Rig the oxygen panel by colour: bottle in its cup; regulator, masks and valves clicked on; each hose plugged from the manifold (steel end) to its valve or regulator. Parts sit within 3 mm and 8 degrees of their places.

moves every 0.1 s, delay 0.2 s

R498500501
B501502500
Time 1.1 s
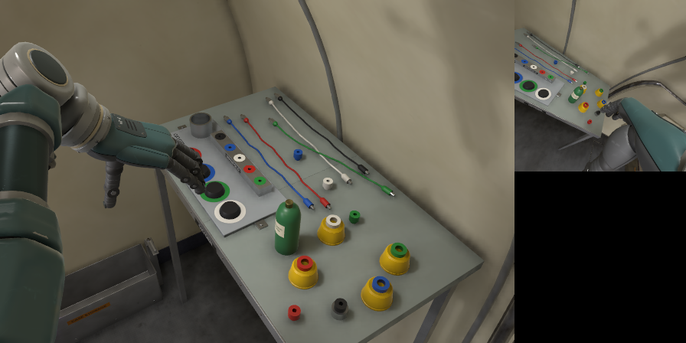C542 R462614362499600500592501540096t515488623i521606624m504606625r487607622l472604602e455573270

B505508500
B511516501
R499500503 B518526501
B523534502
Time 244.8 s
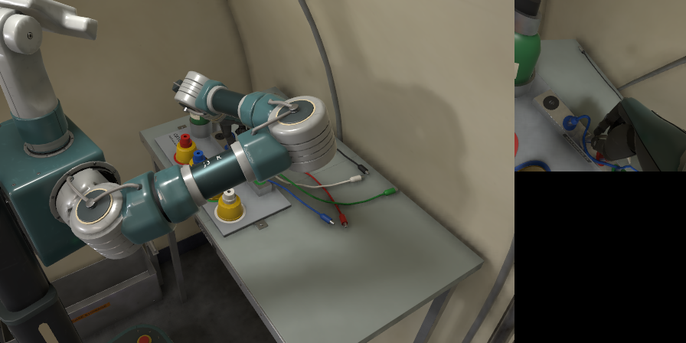C542 R488682471509599491575499566000t515537625i517554626m507543573r490540565l479539559e515615395

hold
R498508498
R498511498
R498514497
R498516497
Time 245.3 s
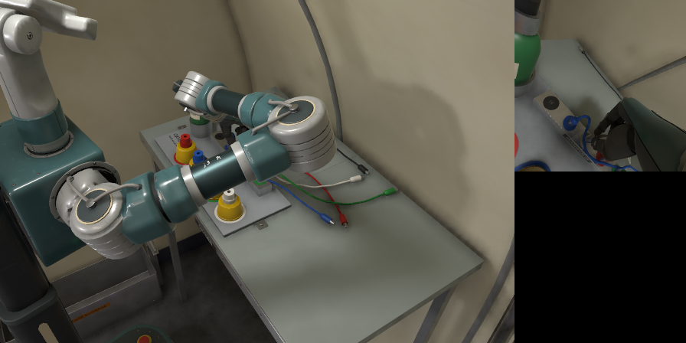C542 R488682471509599491575499566000t515537624i516554626m507543569r490541561l478540556e516615395

R499518497
R499520498
R499518498
R499519498
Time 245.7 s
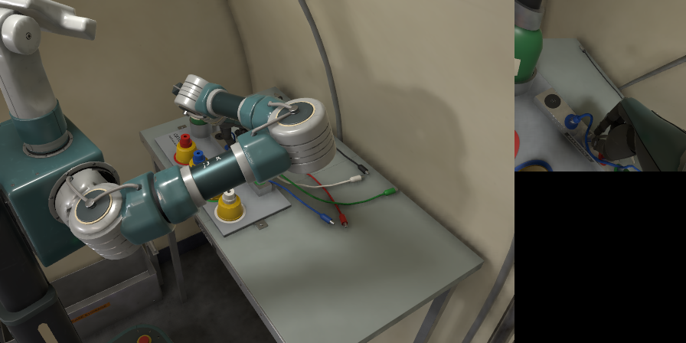C542 R488684471509599492575498566000t514536625i516554626m507543569r490541561l478540556e516617395

R499515498
R499509498
R499503498
R499498498
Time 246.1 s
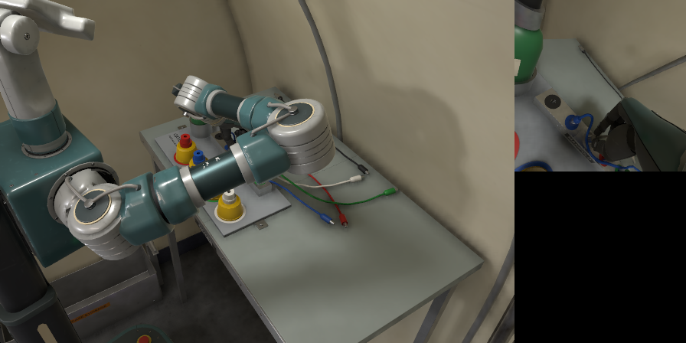C542 R488684471510599492575498566000t513536625i516554626m507543569r490541561l478540556e516617395

R499497498
R498497498
hold
Rt501509497i501491497l501500499
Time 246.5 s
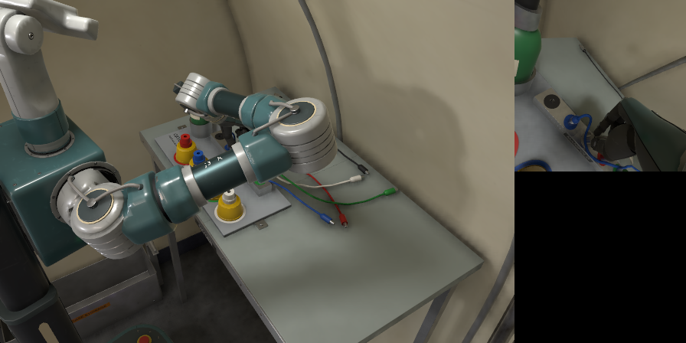C542 R488684470508599490575500566000t515535625i517553626m507543569r490541561l478540556e516616395

hold
hold
R499499500t501504498i501496498m500500501r500500501l500500501
R499500500t500496500i499506500m500500503r500500502l500500502
R499499500t500491500i499513500m500500505l500500503
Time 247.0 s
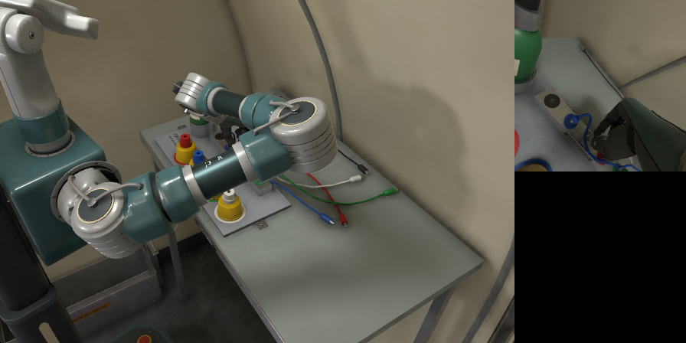C542 R488683470509599490575500566000t515536625i516553626m507543569r490540561l479540555e516616395

R498496500t500491500i499514500r500500502l500500502
R498488501i499510500r500500502l500500502
R497477502i499504500r500500502
R498463503r500500502
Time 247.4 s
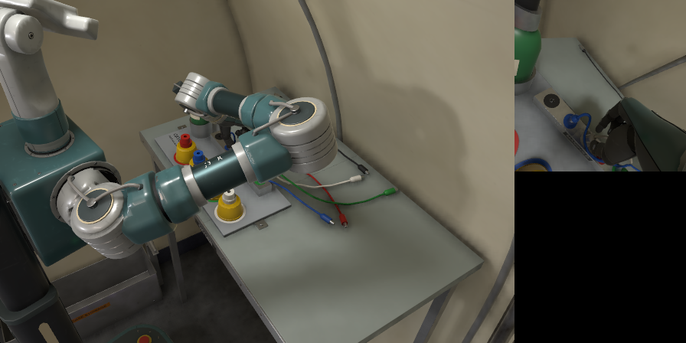C542 R488683470508599490575500566009t515529625i516563626m507543574r490540563l478540558e516616395

R499455506501500500500i500499500l501499501
R504459519505501500500e493483499
R509471535510502501500
R513483547514503501500
